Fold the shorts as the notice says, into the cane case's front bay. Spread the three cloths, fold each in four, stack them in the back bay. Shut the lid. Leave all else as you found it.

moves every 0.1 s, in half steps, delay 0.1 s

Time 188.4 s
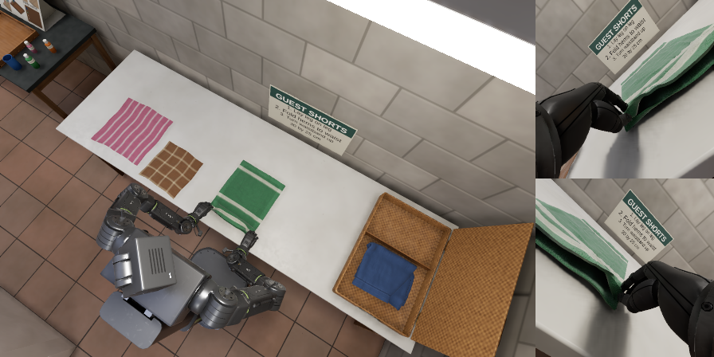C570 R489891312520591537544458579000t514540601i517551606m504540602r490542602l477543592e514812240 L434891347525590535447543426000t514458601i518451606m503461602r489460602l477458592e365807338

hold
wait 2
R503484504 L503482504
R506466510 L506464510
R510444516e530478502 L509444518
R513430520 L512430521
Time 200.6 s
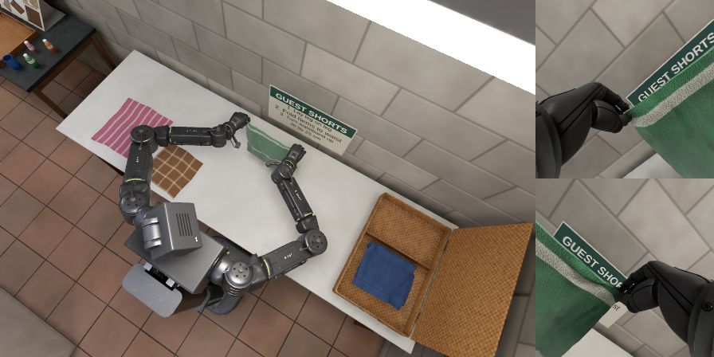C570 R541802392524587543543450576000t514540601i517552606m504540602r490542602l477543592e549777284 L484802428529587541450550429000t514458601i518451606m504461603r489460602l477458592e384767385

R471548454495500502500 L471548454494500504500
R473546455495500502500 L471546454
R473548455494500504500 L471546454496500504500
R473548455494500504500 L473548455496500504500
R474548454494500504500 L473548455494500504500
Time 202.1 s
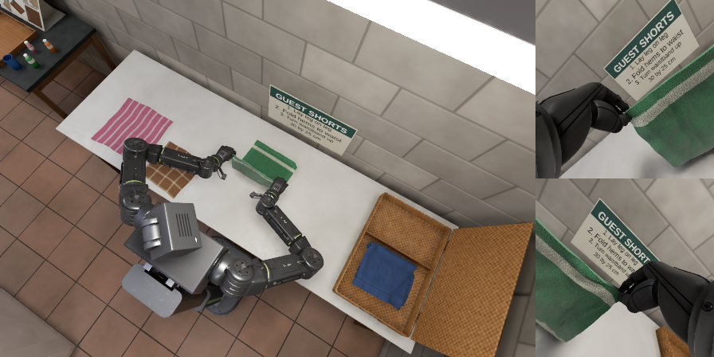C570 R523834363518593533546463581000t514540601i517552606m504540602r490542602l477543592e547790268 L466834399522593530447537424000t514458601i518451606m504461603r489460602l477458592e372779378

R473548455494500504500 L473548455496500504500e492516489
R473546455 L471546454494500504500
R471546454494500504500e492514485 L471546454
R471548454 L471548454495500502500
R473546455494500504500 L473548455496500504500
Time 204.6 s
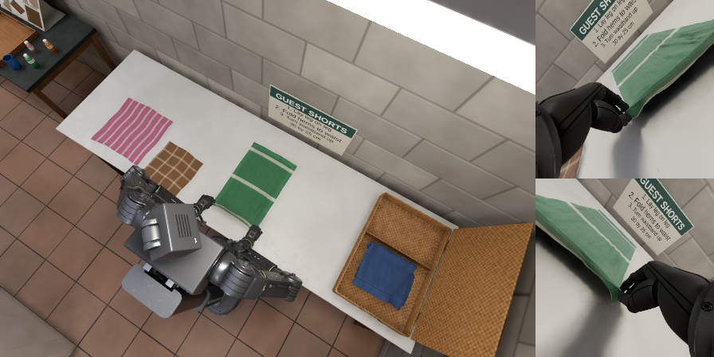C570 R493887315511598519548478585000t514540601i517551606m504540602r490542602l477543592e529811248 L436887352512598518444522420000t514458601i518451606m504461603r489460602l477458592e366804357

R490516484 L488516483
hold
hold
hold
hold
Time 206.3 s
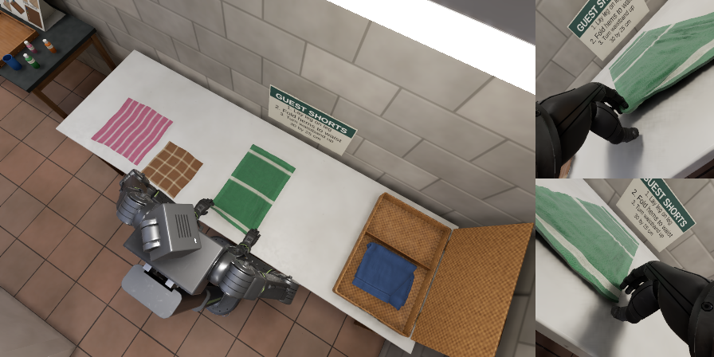C570 R490890310510598518548479585032t512517604i518561605m503561605r490561602l476563592e527812246 L432890347512598517444521420036t513483605i517433605m503435604r490439602l477437592e365805354

L497498496i500506500m501499501
Li500506500m501500501
Li500505500m501501501
Li500505500m500501501
Lm500501500
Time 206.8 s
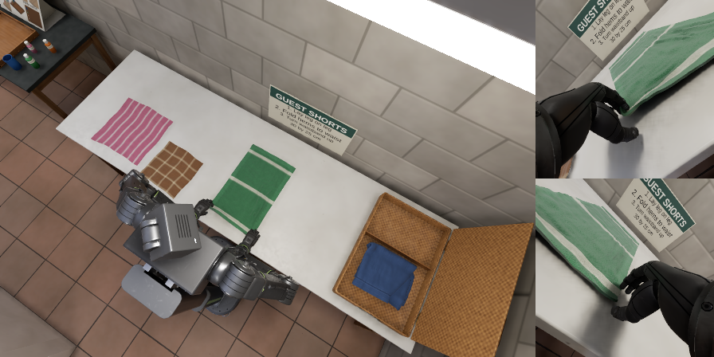C570 R490890310510598518548479585031t513517604i518561605m503561605r490562602l477563592e527812245 L432890346512598517444521420033t513482605i518438605m504436606r490439602l477437592e365805354

R498488499t500499500i500501500m500502500r500501500l500501500 L499488497t500501500i499501500m500499500r500498500l500498500
R498470499e507492486 L498472499499500502500e495486515
R500450500497500501500t500496500i500504500m500504500r500504500l500504500e508488470 L500450500496500503500t500504500i499496500m500496500r500496500l500496500e481476515
R502436501496500503500e508486457 L502436501m500496500e468472511
R505428507494500504500i500503500r500503500l500503500e506486456 L505428507496500503500t500503500i500496499m500496499r500497500l500497500
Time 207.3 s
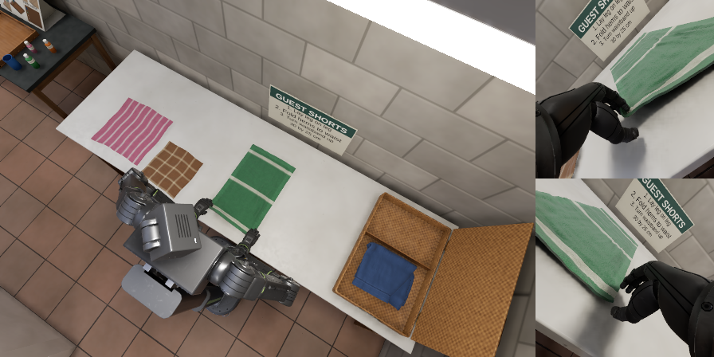C570 R489886310510598517548480585035t512516604i518563605m503563605r490563602l477565592e528811243 L432886346511598516444520420034t513484605i517439606m503436606r490436602l477435592e364803355

R508430511494500504500m500501500e506488465 L509430513496500504500t500502500i500497499
R514434525494502504500t500499500i500501500m500501500r500501500l500501500e508490484 L514434525494500504500i500497500m501498500
R522440538494502504500 L522438538494500504500t500501500
R530442553t500498500i500501500m500501500r500501500l500501500 L530442551494500504500t500501500i500498500r500499500l500499500
R536446563494500504500 L538446559494498504500t500501500
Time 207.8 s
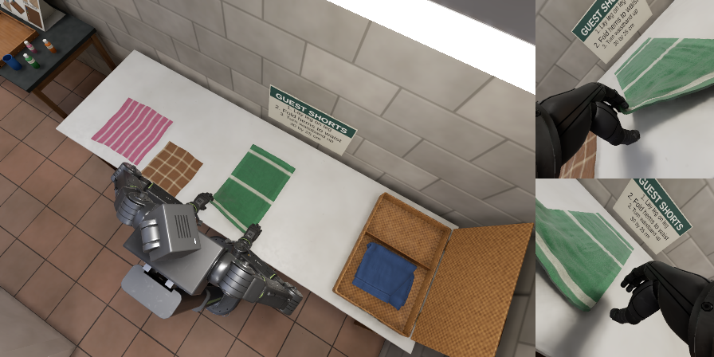C570 R492872314507599512549486586040t512513604i518566605m503566605r490566602l477568592e530808238 L434872350508599512443515419042t513487605i518433605m503431605r490434602l477432592e359797359

R539450569494502504500i500501500m500501500r500501500l500501500 L541450565494498504500t500501500i500498500r500499500l500499500
R540454572494502504500r500501500e523488552 L543454571494498504500t500501500
R540460572494502504500i500501500m500501500r500501500l500501500e522488554 L543460571494498504500t500501500i499498500r500499500
R539466571e520488555 L542466568494498504500
R538472568494502504500 L541472565496498504500m500502500
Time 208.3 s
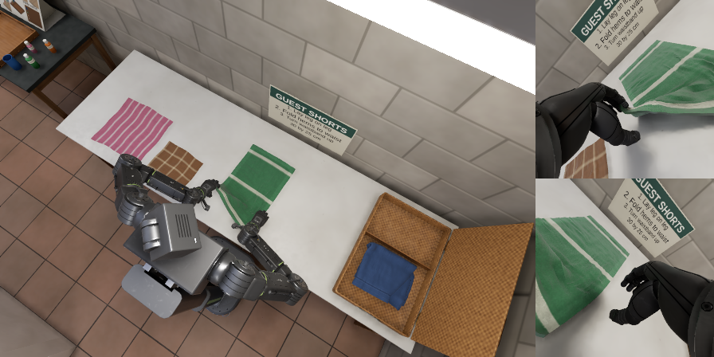C570 R500861328505600508550491586043t512512604i518567605m503567605r490567602l477569592e535806247 L443861364505600507444509418044t512488605i518432605m504431605r490433602l476431592e362790366

R536474567 L541474565496498504500m500502499
R539478566496502504500 L541476565496498503500
R538478568496504503500 L543478566496498503500m500502499e536482527
R539482569496504503500 L542480568496498503500i500499500m500502500e540482527
R540484572496504503500 L544484569496496503500e543484526
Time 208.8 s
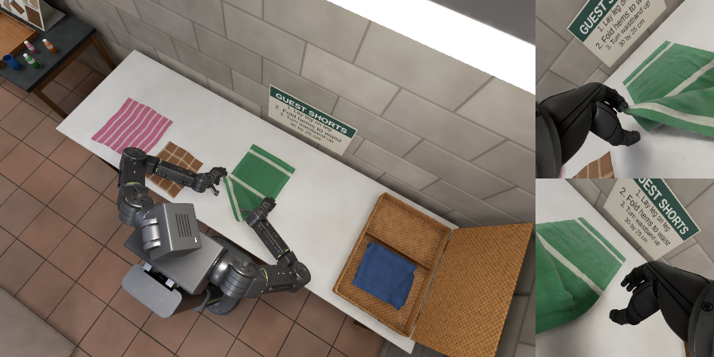C570 R509856343502600503552496585043t512512604i518567605m503567605r490568602l477570592e537804258 L452856379502600503445504417044t512489605i517432605m503432605r490432602l476431592e368787372

R537490565496502503500 L540488563495496502500
R530492553496502503500 L533492550
R519496534 L522494533
Lm501501500
hold
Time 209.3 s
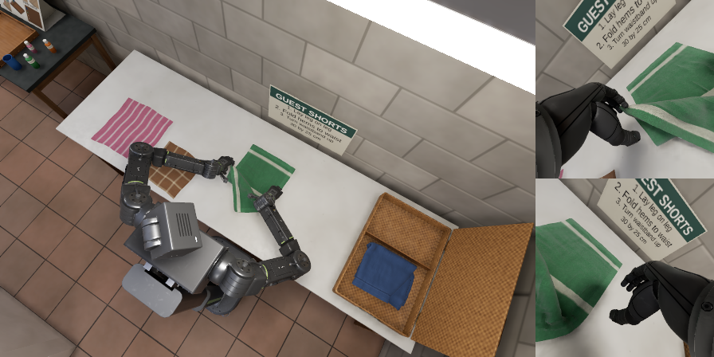C570 R516854357500600500553500585043t512512604i518567605m503568605r490568602l477570592e537802268 L461854392500600500447500415044t512489605i518432605m503433605r490432602l476431592e376785376

Li500500501
R499498497
hold
hold
hold
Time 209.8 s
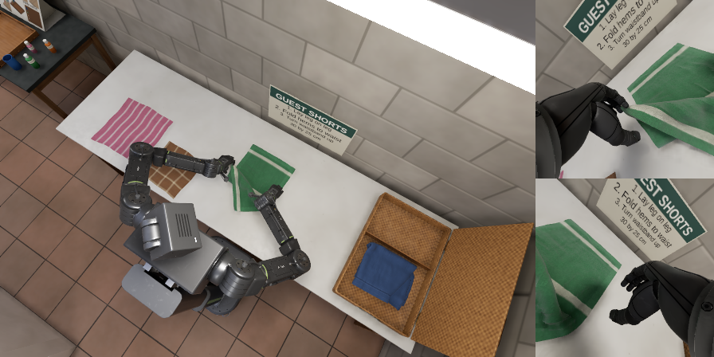C570 R517854357500600500554500584043t512512604i518567605m503567605r490568602l477570592e537802268 L461854392501600500447501415043t512489605i518432606m504433605r490432602l476431592e376785376

Li500500499
hold
R493502492
R482510482 Lm500499501
R466520470501502498500i500499500m500499500l500499500
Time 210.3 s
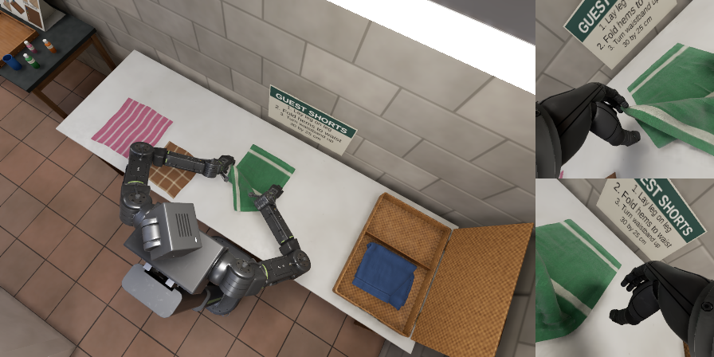C570 R516854357500600501554500584043t512512604i518567605m503568605r490568602l477570592e537803268 L461854392501600500447501415043t512489605i518432605m504433605r490432602l476431592e376785376

R453528461 Li499500500
R443532458503504499500t500503500r500499500l500499500e479524485
R440536459t500501500
R440538463503504499500t500503500i500499500m500499500r500498500l500499500 Lm499500499
R440540468t500500501r500499500
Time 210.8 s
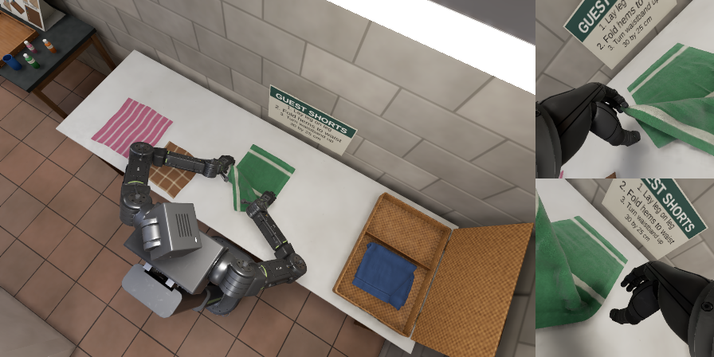C570 R507860350501600502555498583041t512513604i518566605m503567605r490567602l477569592e533807265 L461854392501600500447501415044t512489605i518432605m504433606r490432602l476431592e376785376

R440540472501502498500t500502500r500499500l500499500
R442540478501502498500t501500500i500499500m500499500 Lm500499500
R444540483503504499500t500501500r500499500l500499500 Lm501499500
R445540488503504499500
R440542495
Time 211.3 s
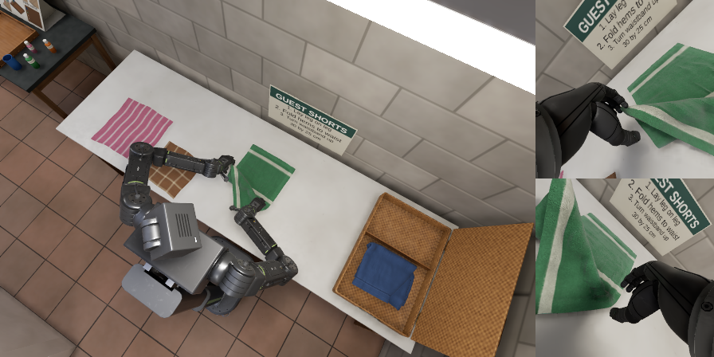C570 R494869345502600503557497582039t513514604i518565605m503565605r490566602l477567592e525813263 L461854392501600500447501415044t512489605i517432605m503433605r490432602l476431592e376785376

R436542502500504500500e449524522
R432542506500504500500e444522528 Li500501500
R430542510e440520530
R432544511501504498500e438520530 Li500501501
R438546512e438516530
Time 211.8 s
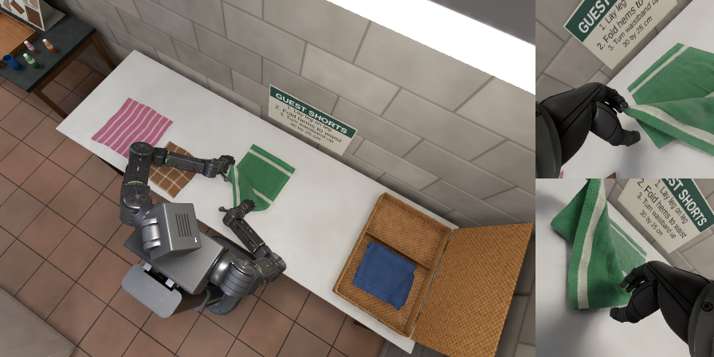C570 R480878345502600503559496581038t513514605i518565605m503565605r490565602l477567592e513819267 L461854392501600500447501415044t512489605i517432605m503432605r490432602l476431592e376785376

R451548513502504501500 Lm500499501
R462554513 Li500501500
R476554508502502501500 L501500498
R487548504 Li500501499
R495532502t500502500m500499500r500498500l500498500
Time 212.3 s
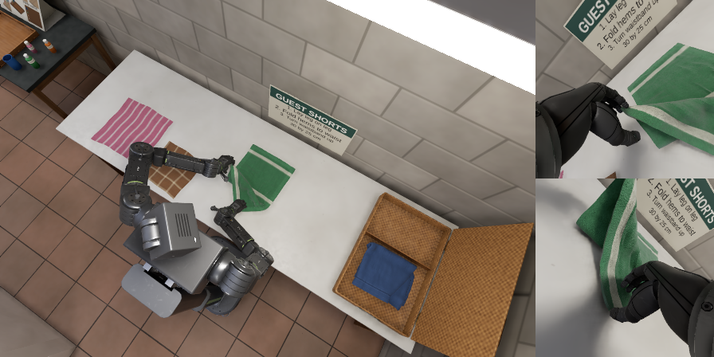C570 R470890349503600503561496579038t513515605i518565605m503565605r490565602l477567592e501822273 L461854392501600500447501415044t512489605i518433606m503432606r490432602l476431592e376785376

R499518502t500507499i500497500m500498500r500494500l500495500
R502506501t500503500i500496500m500496500r500497500l500497500
R504502502t501510498i500495499m500497499r500496500l500496500 Lm501500499
R504502502t502520494i499489498m501494498r500497500l500497500
R504502502501500498500t503528490i499485497m501492498r500497500l500496500
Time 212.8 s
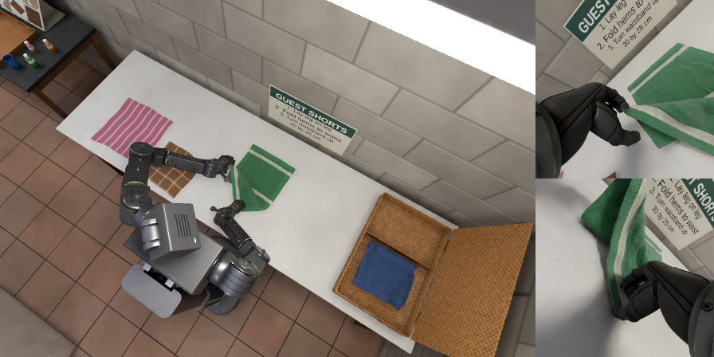C570 R469894349503600504561495579030t512520604i518562605m503563605r490561602l477563592e498822274 L461854392501600500447501415043t512489605i518433605m503432606r490432602l476431592e376785376

R504502500t503524490i500486496m500491498r500497500l500497500
R504500500t501512496i500491498r500496500l500496500
R504500500t500506498m500495500r500495500l500495500
Rt500503500i500493499m500497501r500495500l500495500 Li500499500m500501500
R505500503503500499500t500502500r500496500l501496500
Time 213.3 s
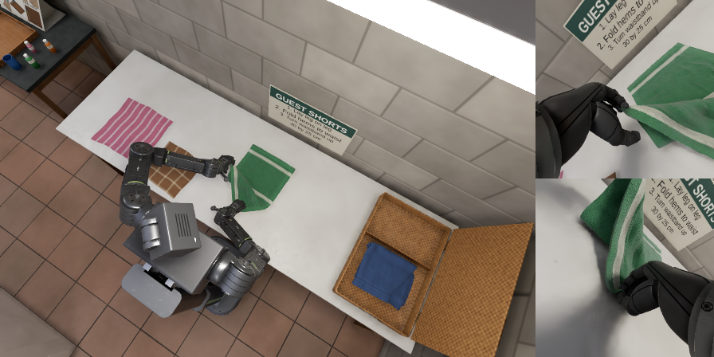C570 R470894350504600504561494579001t515540599i517553604m503553603r490555602l476557592e498822275 L461854392501600500447501415043t512489605i518433605m504432605r490432602l476431592e376785376

Rt499500501i500495499r500497500l501497500 Lm499501500
R505502503i500494499m500498500r500497500l500497500
R504502502503500499500t499500501i500495499 Li499499500
Rt499500501
R503500499501500498500t499499501i500497499r500499500l500499500
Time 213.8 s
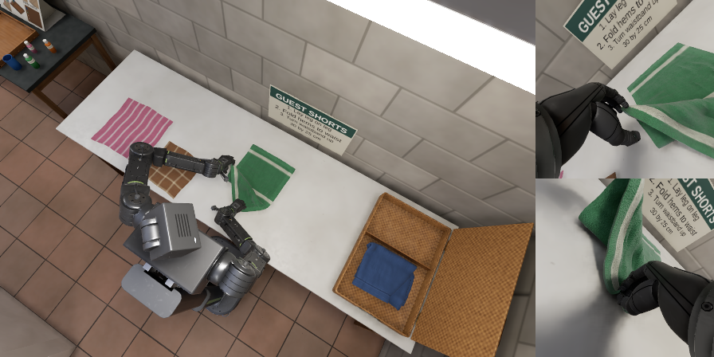C570 R471894351504600506561493579001t514538601i518551604m503551604r490549602l477551592e498822275 L461854392501600500447501415043t512489605i518433605m503432605r490432602l476431592e376785376

Rt499497502i500499500m500501501r500499500
Rt499499501i499498500m500500501l500499500 Lm501500500
Rt501510496i499492498m500497500r500499500l500499500 Li500499501
Rt503522489i499486495m500493498r500498500l500498500
Rt503524486i499484493m500492497
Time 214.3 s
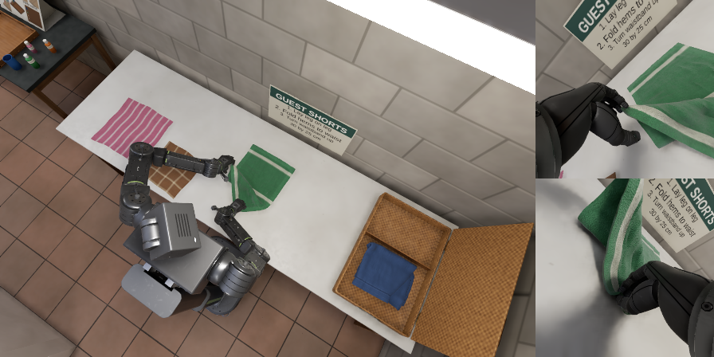C570 R471894351505600506561492579001t513536602i517550605m503549604r490548602l476549592e498822275 L461854392501600500447501415044t512489605i517432606m503432605r490432602l476431592e376785376

Rt503524486r500498500l500498500
Rm501493497r500498500
Rt504524486i501484493l501498500 Li500500499
hold
Ri500483493
Rm500495498r500499500
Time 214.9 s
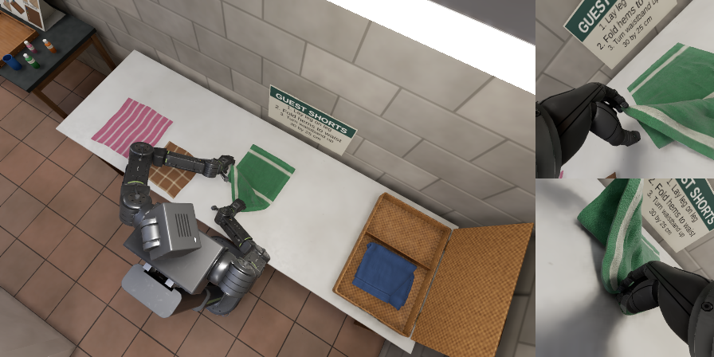C570 R471894351505600506561492579000t515538602i521549604m504545603r490545602l477546592e498822275 L461854392501600500447501415044t512489605i518432605m503432605r490432602l476431592e376785376

Rt502523486
Ri494484494l500499500
Rt503520488r500499500
hold
Ri494483493m501497499r500498500l500499500
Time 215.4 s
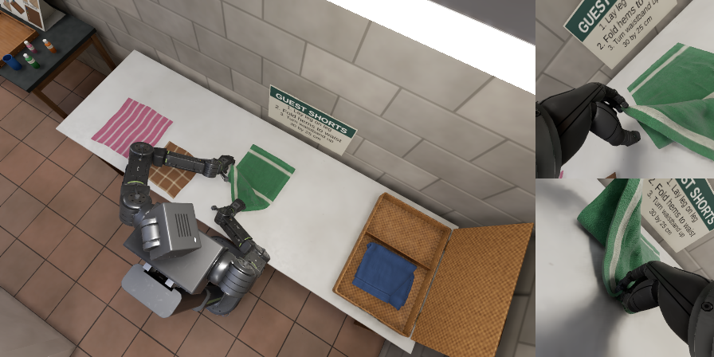C570 R471894352505600506561492579000t512543600i522548605m503542602r490544602l477545592e498822275 L461854392501600500447501415044t512489605i518432605m504432605r490432602l476431592e376785376

Rt505519488 Lm500501501
Rt505520488l500499500
Ri499482492m500496499
hold
hold
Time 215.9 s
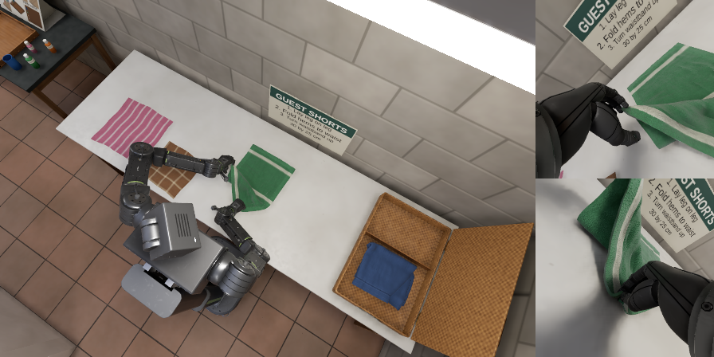C570 R471894352505600506561492579000t510543600i515548605m503542602r490542602l477544592e498822275 L461854392501600500447501415043t512489605i518432605m503433606r490432602l476431592e376785376

Lm500500499
hold
Li500500501
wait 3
R506490492503496499500 L493502487m500499500
R512478486505492498500 L485504477i500500499
R518464478509486496500l500499500 L475510465
R520454470510484494500e556492468 L470512456
